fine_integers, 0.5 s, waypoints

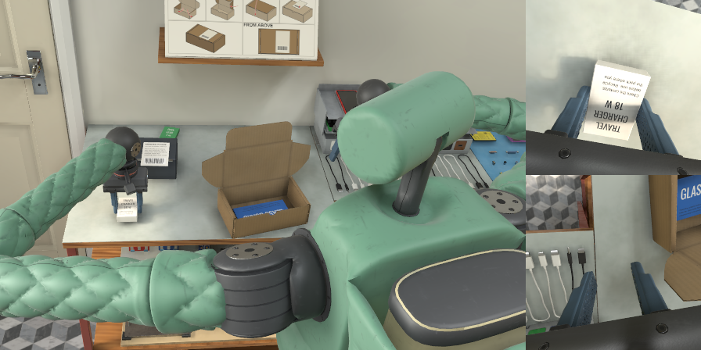R 612 -231 152, 14 20 -97, 0 98 21, 40. L 702 345 24, 0 0 -100, 25 97 0, 51. Base. Camera -481 509 1062, 72 -33 -61, -36 -93 8
61228,-23139,15162,194,29858,3102,4038,70248,34482,2384,-3967,-31127,37,5077,0,0,0

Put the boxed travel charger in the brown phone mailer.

61209,-23142,15171,195,29855,3106,4037,70233,34441,4459,-3969,-31135,35,4642,1,-6,1
